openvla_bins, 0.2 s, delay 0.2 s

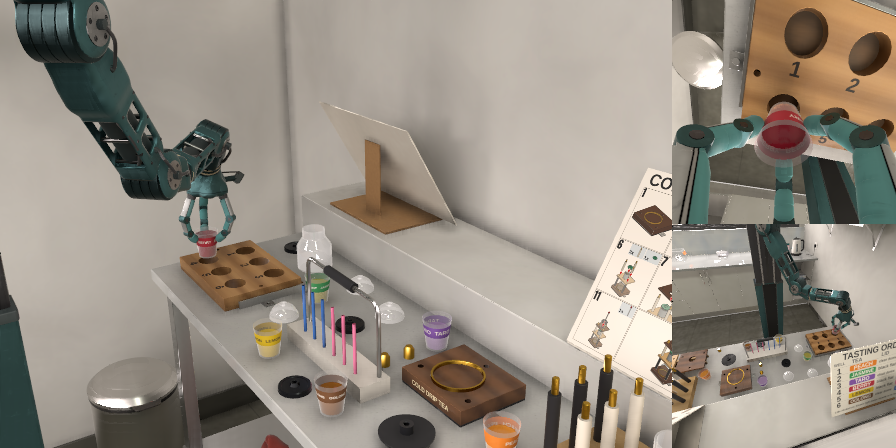R -293 23 1740, -5 96 28, 27 28 -92, 45, tips 0 -31 152, 26 15 152, -27 16 152. Base. Camera 736, -3 -93 -36

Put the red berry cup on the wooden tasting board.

128 138 132 128 128 128 52 128 128 128 128 128 128 128 128 128 128 128 128
